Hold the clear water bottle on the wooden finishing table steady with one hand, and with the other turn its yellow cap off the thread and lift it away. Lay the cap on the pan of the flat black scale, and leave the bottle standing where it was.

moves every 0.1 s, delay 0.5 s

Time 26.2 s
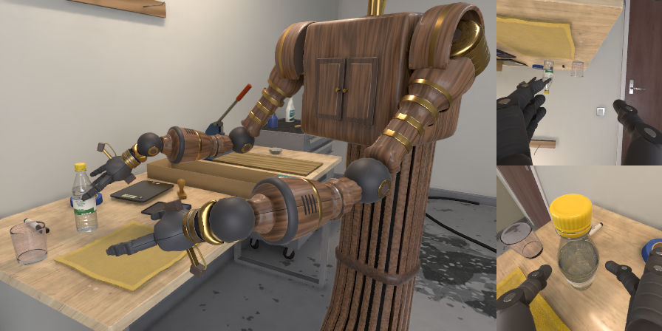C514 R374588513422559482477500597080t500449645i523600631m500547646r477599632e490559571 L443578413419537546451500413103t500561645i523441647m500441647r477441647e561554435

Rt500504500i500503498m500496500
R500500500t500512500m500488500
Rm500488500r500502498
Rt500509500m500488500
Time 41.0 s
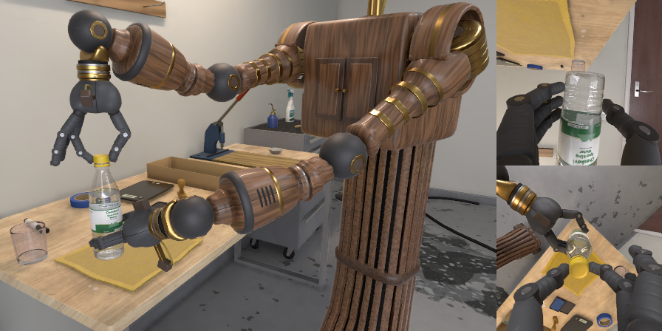C514 R422538425499600497407498463024t500478645i523578645m500520646r477578645e479505487 L425582424419538546451500413054t500541644i523471646m500470646r477469647e547540434

R501500501500450502500
R501500501500450501500
R501500501501450501500
R501500501501450501500
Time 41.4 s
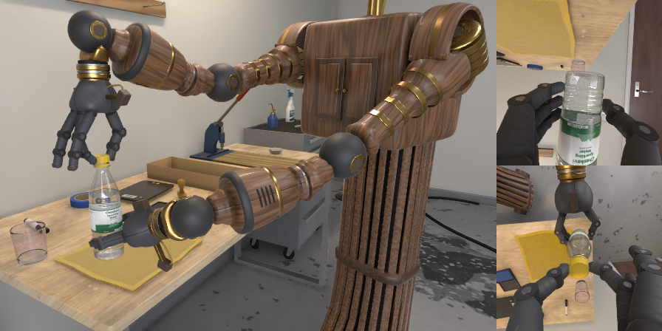C514 R422538425500600497459497409024t500478645i523578645m500520646r477578645e479505487 L425582424419538546451500413054t500541644i523471647m500469647r477469647e547540434

R501500500500450501500
R501500501500450502500
R500500501500449502500
R501500501500449502500
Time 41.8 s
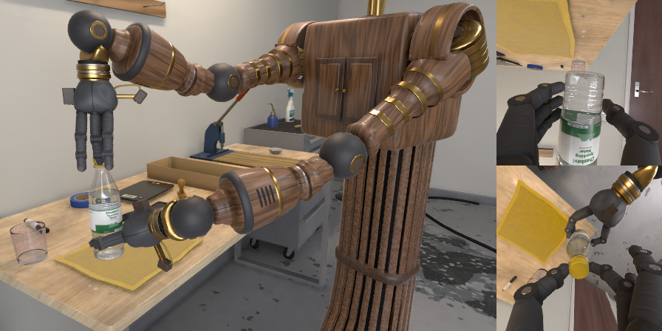C514 R422538425500600497534497406024t500478645i523578645m500520646r477578645e479505487 L425582424419538546451500413054t500541644i523471647m500469647r477469647e547540434

R501500501500451502500
R501500500500458501500
R501500500500466501500
R501501501500480501500
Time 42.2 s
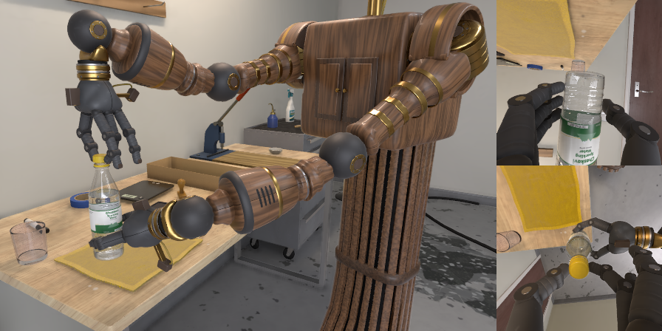C514 R422538425500600497590499456024t500478645i523578645m500520646r477578645e479504487 L425582424419538546451500413054t500541644i523471647m500469647r477469647e547540434

hold
hold
R501500500t500518493i500499500m500472488
Rt500507498m500489497
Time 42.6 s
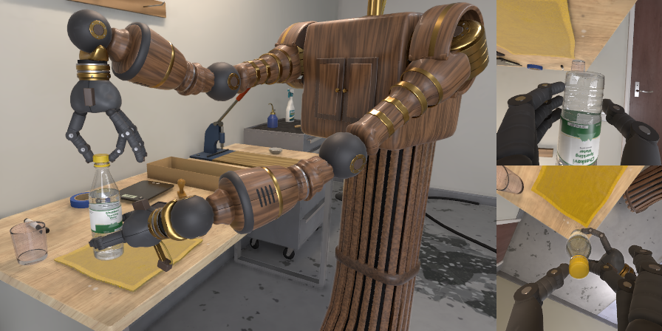C514 R422538425500600497597500522024t500478645i523578645m500520646r477578645e479504487 L425582424419538546451500413054t500541644i523471647m500469647r477469647e547540434

Rt500499500i500501500m500501500
Rt500498500i500501500m500502500
Rt500497500m500502500
Rt500496500m500503500
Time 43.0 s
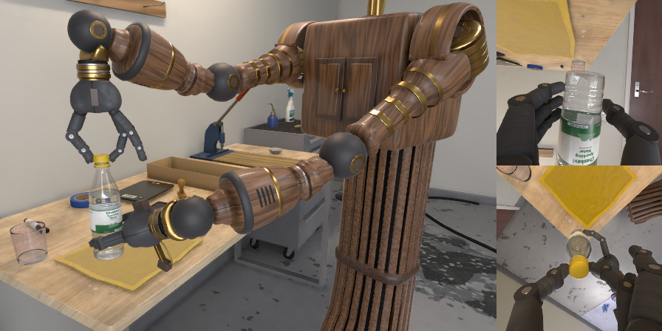C514 R422538426500600497594501534024t500478645i523578645m500520646r477578645e479505487 L425582424419538546451500413054t500541644i523471647m500469647r477469647e547540434

Rt500493500i500511494m500507500r500511494
Rt500495500i500516491r500515491
Rt500497500i500516490m500503500r500518488
Ri500513491r500514490
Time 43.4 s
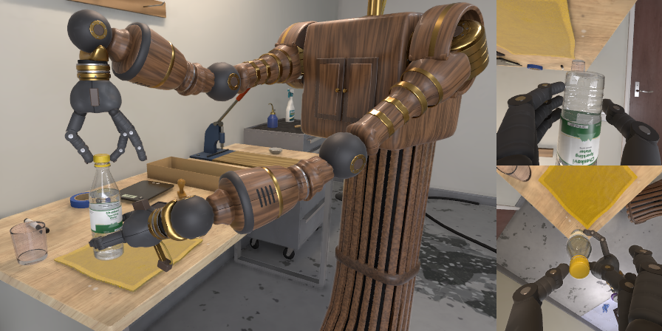C514 R422538425500600497594501534029t500476645i523579645m500523647r477578645e479504487 L425582424419538546451500413054t500541644i523471647m500469647r477469647e547540434

Ri500509493
Rr500505496
Ri500503497r500503497
hold
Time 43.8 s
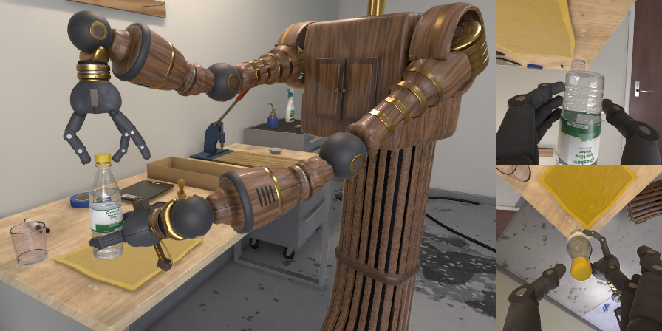C514 R422539425500600497594501533040t500470645i523591638m500529647r477589639e479504487 L425582424419538546451500413054t500541644i523471647m500469647r477469647e547540434

hold
hold
hold
R501499501
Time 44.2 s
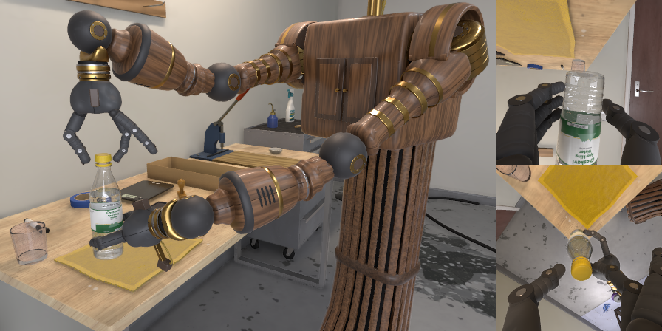C514 R422539425500600497594501533041t500470645i523601631m500529647r477600631e479504487 L425582424419538546451500413054t500541644i523471647m500469647r477469647e547540434

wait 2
R501499501500504500500t500496500m500503500
R501499501499511500500r500500501
R501499501498521500500t500497500 Li500505498m500507498
R501499501496530500500r500500501
R501499501495540499500
R501499502494546498500
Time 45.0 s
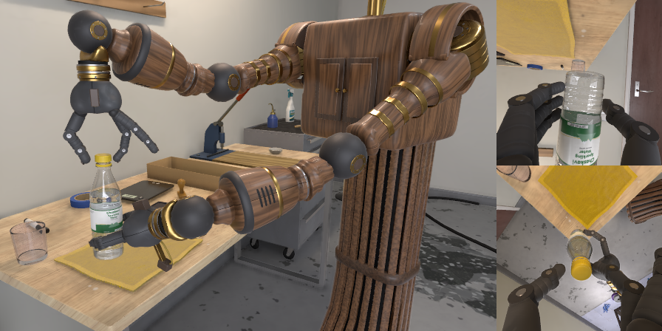C514 R422538425500600497594501533041t500470645i523602629m500529647r477602629e479505487 L425582424419538546451500413054t500541644i523471647m500469647r477469647e547540434

R501498502492549497500r500501499
R502499502490550496500r500502498
R501499501489550494500
R501499501489549493500
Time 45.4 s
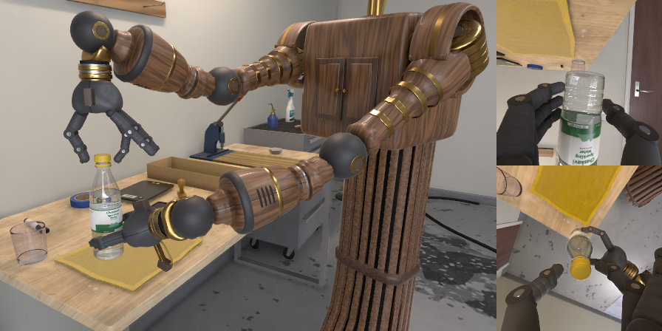C514 R422538425499600494600502504047t500467645i523602629m500531647r477603629e480508488 L425582424419538546451500413054t500541644i523471647m500470647r477469647e547540434

R501499502488549491500
R501499502487549490500
R501499502486548488500r500503497
R502499502486547487500
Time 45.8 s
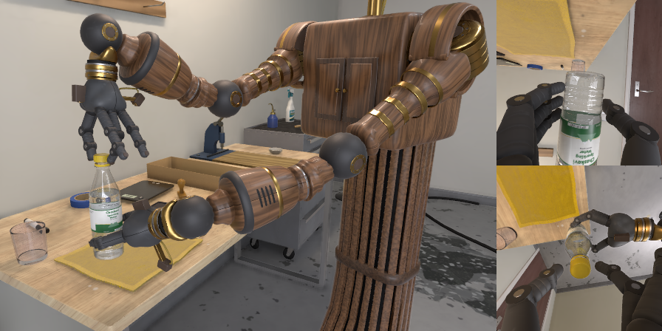C514 R422538426495599484577493436047t500467645i523602629m500531647r477601631e481517490 L425582424419538546451500413054t500541644i523471646m500470647r477469647e547540434

R501499502486547485500
R501499501484546483500
R501499501484545482500
R501500502484544480500
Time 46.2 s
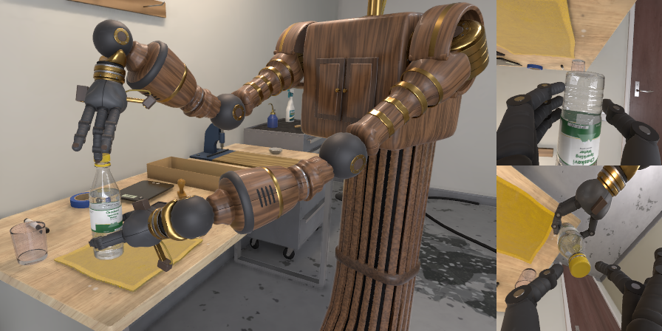C514 R422538426490595471511472405047t500467645i523602629m500531647r477601631e482525494 L425582424419538546451500413054t500541644i523471646m500470647r477469647e547540434

R501499502483543479500
R501499502483542478500
R502499501484538478500
R502500501486530482500
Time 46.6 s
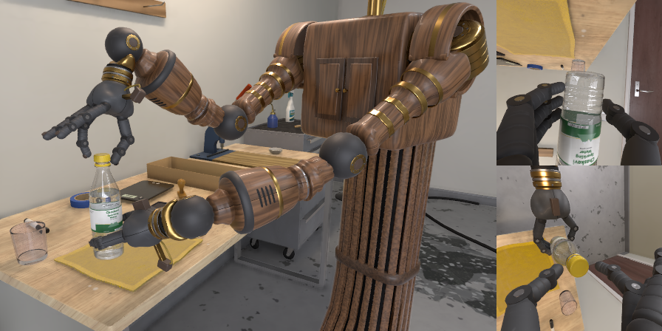C514 R422538426486590458441458431047t500467645i523602629m500531647r477601631e484533498 L425582424419538546451500413054t500541644i523471646m500470647r477469647e547540434

R501500501488521487500
R501499501492512493500
R501499501495505497500
R501499501497502499500
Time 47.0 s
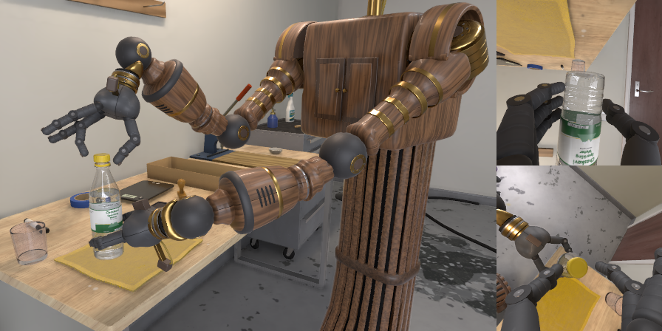C514 R422538426481582446403475494047t500467645i523602629m500531647r477601631e486540503 L425582424419538546451500413054t500541644i523471646m500470647r477469647e547540434

hold
R501499500
hold
hold
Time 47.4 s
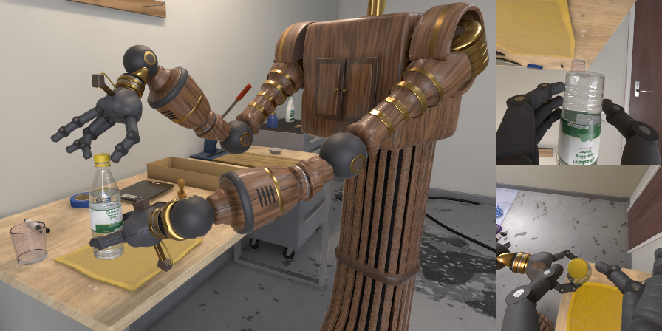C514 R422538426479577439404496529047t500467645i523602629m500531647r477601631e488544506 L425582424419538546451500413054t500541644i523471646m500470647r477469647e547540434

hold
R502500501t500507500m500493500r500502498
R502501500t500512500m500488500
R502500500t500512500m500487500
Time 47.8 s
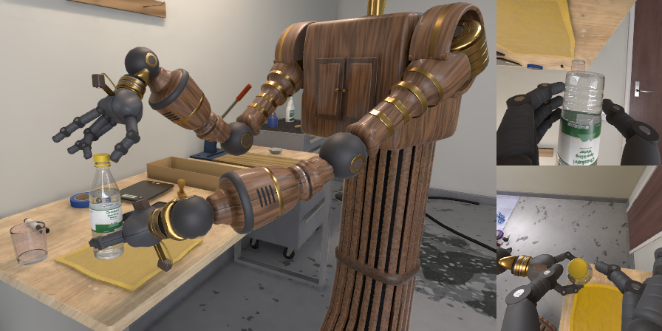C514 R422538427478575437405499532047t500467645i523602629m500531647r477601631e488545507 L425582424419538546451500413054t500541644i523471646m500470647r477469647e547540434

Rt500512500m500489500
Rt500504499i500499501m500493498r500502498
Rt500508496i500496503m500484493r500499501
Rt500514494i500494505m500475488r500496503
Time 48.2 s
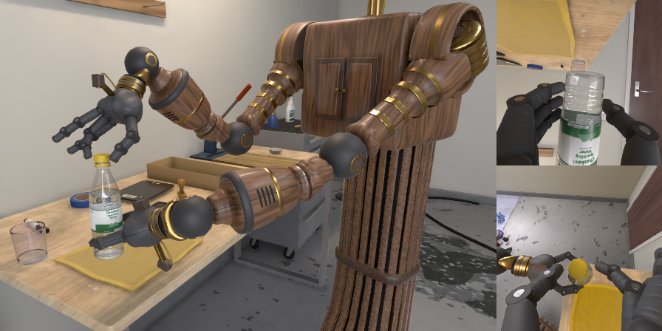C514 R422538426478575437405499532045t500468645i523602629m500530647r477601631e488545507 L425582424419538546451500413054t500541644i523471646m500470647r477469647e547540434

Rt500515494i500494505m500477490r500494505
Rt500517494i500494505m500477490r500493505
Ri500493505m500477491r500493505
Ri500493504
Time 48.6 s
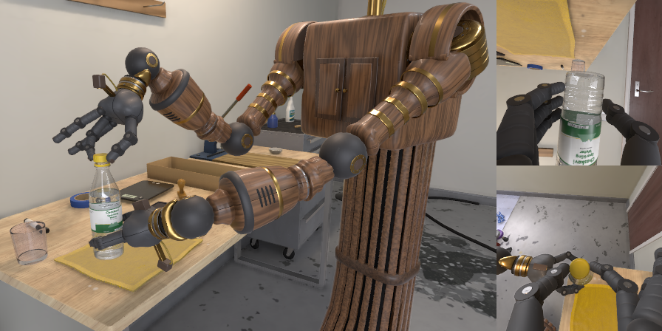C514 R423538426478575438405499532027t500477646i523602629m500522648r477600632e489546507 L425582424419538546451500413054t500541644i523471646m500470647r477469647e547540434

Ri500493504r500494504
R501497501i500493504
R501495501
R501492501i500494503
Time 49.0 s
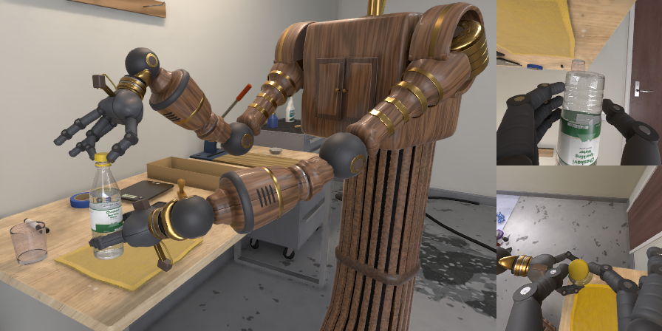C514 R423538426478575437405499532025t500477645i523596635m500519646r477594636e489546507 L425582424419538546451500413054t500541644i523471646m500470647r477469647e547540434

R501490501i500495503
R501489500
R501490500i500496502
R501493501
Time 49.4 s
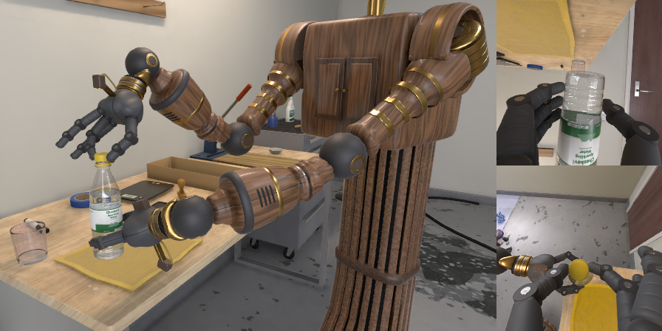C514 R423538426478575437405499532025t500477645i523587640m500520646r477587641e488545507 L425582424419538546451500413054t500541644i523471646m500470647r477469647e547540435

R501495501
hold
hold
hold
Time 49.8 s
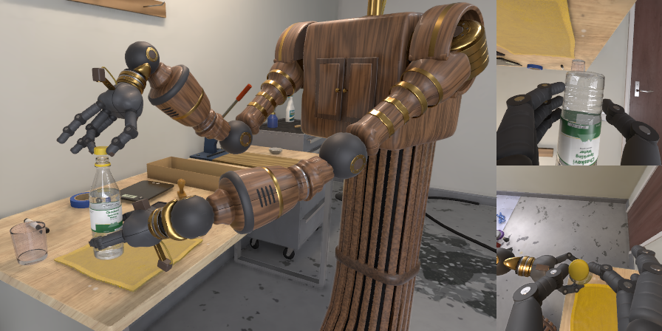C514 R423534426478575437405499532025t500477645i523581643m500520646r477586642e487544506 L425582424419538546451500413054t500541644i523471646m500470647r477469647e547540434

R500497507497504496500
R499496516494510491500
R497499528491517485500
R495504538490522481500
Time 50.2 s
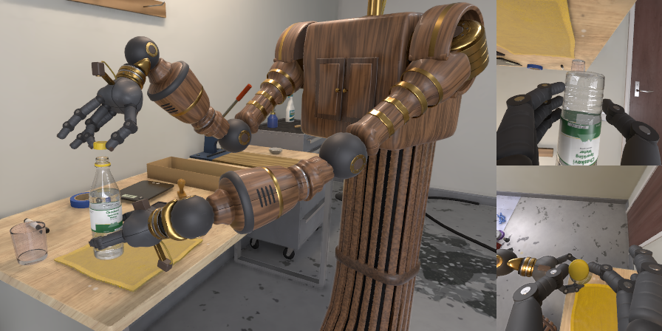C514 R423532427478575437405499532025t500477645i523579644m500520646r477586642e487543505 L425582424419538546451500413054t500541644i523471646m500470647r477469647e547540434

R493512544492524480500
R491520545495524480500
R490527544498522483500
R489530542500520486500
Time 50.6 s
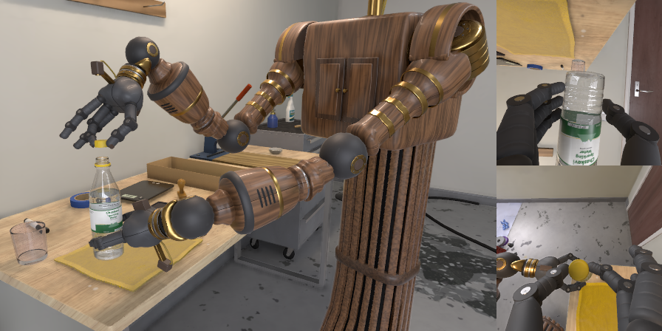C514 R423531428478574436407504536025t500477645i523578644m500520646r477586642e486544509 L425582423419538546451500413054t500541644i523471646m500470647r477469647e547540434

R488531540502519489500
R488532539503517491500
R488532539504516493500
R488532539505515494500
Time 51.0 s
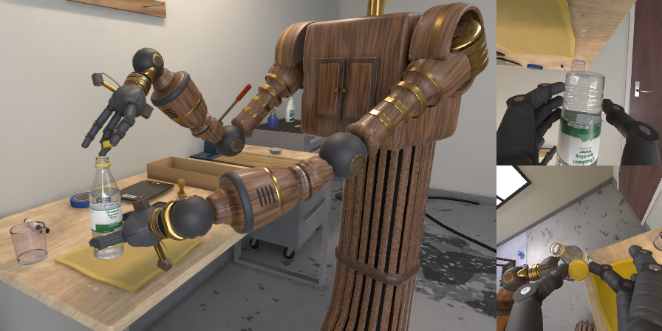C514 R419537448477572435433537565025t500477645i523578644m500520646r477586642e482551527 L425582424419538546451500413054t500541644i523471646m500470647r477469647e547540434

R488532539506514495500
R489532540506513497500
R489530541506512498500
R489529541507512498500
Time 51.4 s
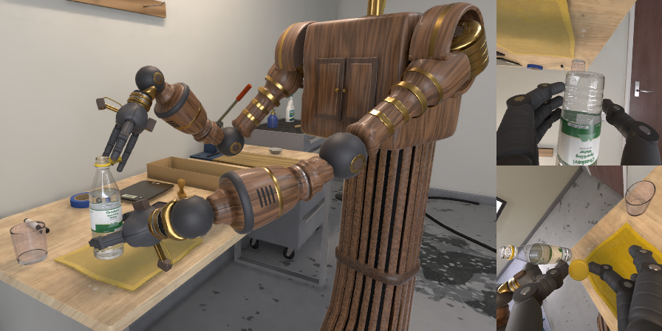C514 R414551466473578444462545581025t500477645i523578644m500520646r477586642e482555546 L425582424419538546451500413054t500541644i523471646m500470647r477469647e547540434

R490529542508511499500
R491528543508511499500
R491526544507511500500
R492524545507510501500
